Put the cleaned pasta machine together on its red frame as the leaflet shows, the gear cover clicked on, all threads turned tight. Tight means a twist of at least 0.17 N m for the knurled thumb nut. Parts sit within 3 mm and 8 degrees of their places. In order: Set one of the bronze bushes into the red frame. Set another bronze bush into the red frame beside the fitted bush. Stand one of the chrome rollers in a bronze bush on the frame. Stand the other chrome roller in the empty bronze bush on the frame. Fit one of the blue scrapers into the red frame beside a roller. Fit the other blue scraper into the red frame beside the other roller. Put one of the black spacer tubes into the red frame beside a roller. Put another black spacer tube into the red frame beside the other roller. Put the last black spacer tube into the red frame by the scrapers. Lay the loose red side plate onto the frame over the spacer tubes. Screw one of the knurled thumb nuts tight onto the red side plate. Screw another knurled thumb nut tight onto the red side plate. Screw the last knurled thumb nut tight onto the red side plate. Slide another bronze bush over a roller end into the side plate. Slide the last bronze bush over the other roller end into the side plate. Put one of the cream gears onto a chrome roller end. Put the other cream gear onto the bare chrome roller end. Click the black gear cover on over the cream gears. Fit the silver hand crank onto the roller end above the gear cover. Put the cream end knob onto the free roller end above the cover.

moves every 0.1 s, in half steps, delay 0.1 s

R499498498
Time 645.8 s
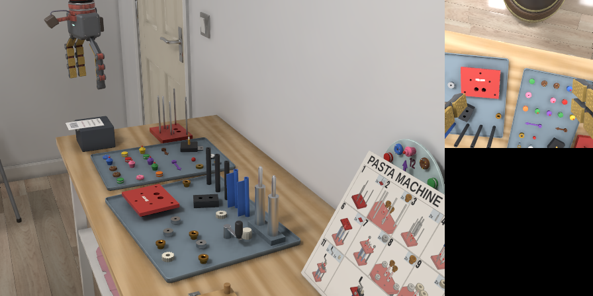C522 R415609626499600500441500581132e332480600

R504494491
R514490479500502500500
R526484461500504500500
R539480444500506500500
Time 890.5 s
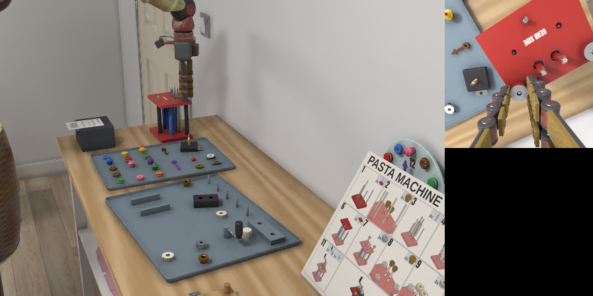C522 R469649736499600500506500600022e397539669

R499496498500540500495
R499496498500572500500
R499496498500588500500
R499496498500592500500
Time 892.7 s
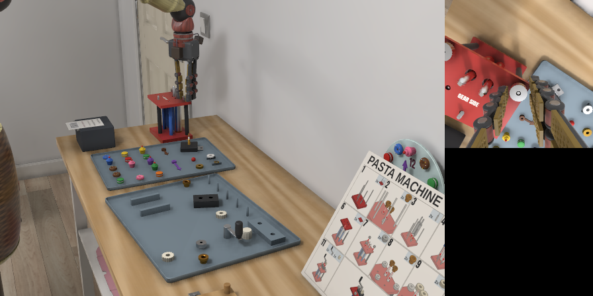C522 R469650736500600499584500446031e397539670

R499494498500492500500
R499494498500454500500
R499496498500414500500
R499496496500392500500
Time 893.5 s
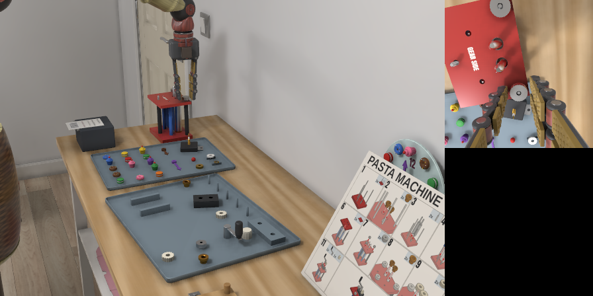C522 R468649736499600500588501547031e397539670

R499496498500388500500
R499496496500388500500
R499496496500396500500
R499496496500434500500
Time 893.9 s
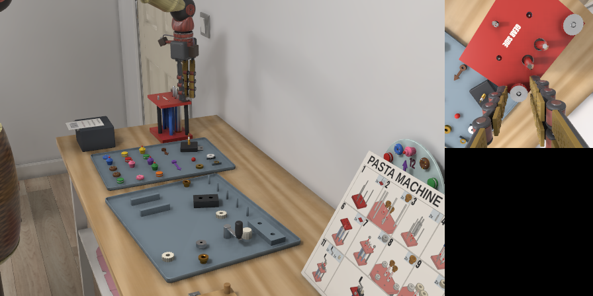C522 R468649736499600499535501594031e397539670

hold
hold
hold
R499496498500500500487
hold
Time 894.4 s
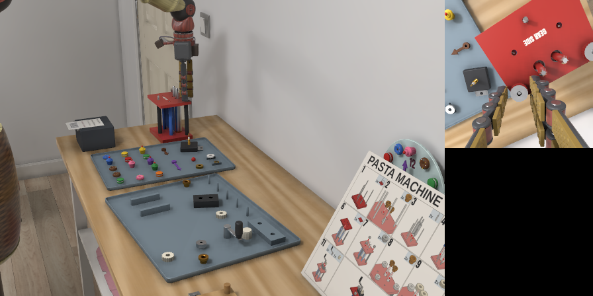C522 R468649736499600499506501600031e397539670

hold
hold
hold
hold
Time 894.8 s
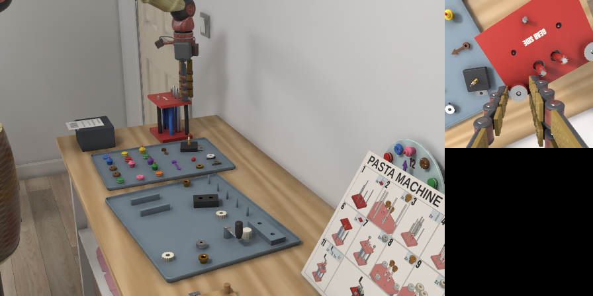C522 R468649736499600499506501600023e397539670

hold
hold
R499496496502520500495
R499496496502558500500
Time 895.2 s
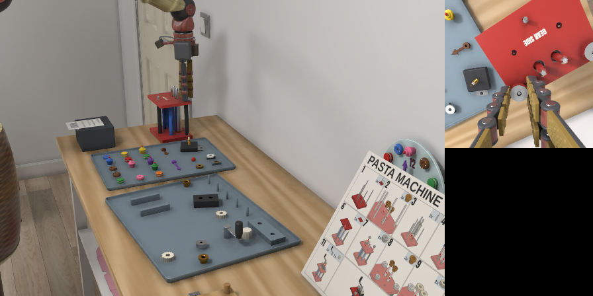C522 R468649736499600499508501600022e397539670

R499496498500584500500
R499496498500592500500
R499496498500592500500
R499496496500594500500
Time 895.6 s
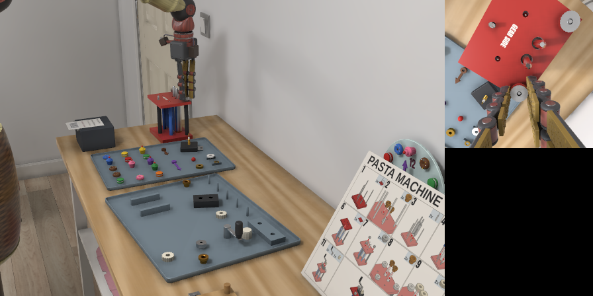C522 R468649736499600500563501578022e397539670

R499496496500594500500
R499496496500592500500
R499496496500592500500
R499496496500594500500
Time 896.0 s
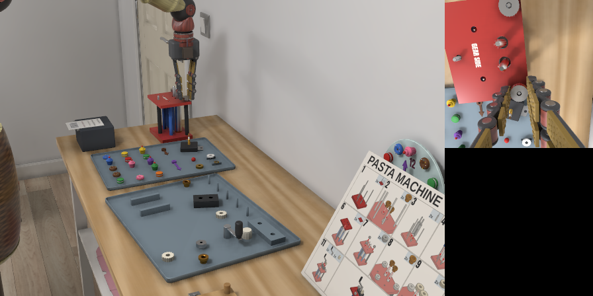C522 R468649736499600500598501520022e397539670

R499496496500594500500
R499496496500592500500
R499496496500572500500
R499496496500536500500
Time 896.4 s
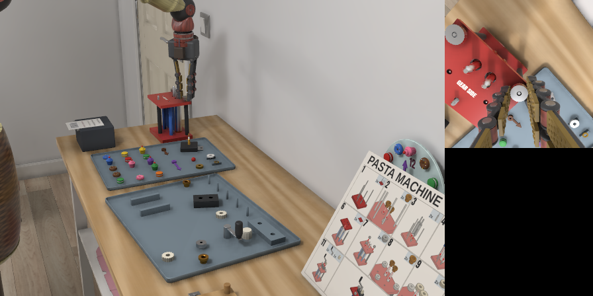C522 R468650736499600500589500454022e397538669

hold
hold
R499496496500500500510
R499496496500500500509
hold
